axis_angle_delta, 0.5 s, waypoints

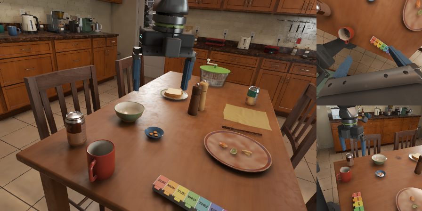R 10 -517 313, 6 -1 -100, -8 -100 0, 110. Camera -379 -348 451, 84 -36 -41, -35 -93 9

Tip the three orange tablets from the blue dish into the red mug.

position: 15.5 -6.2 -10.8; rotation: -0.12 -0.62 -0.77 13.3
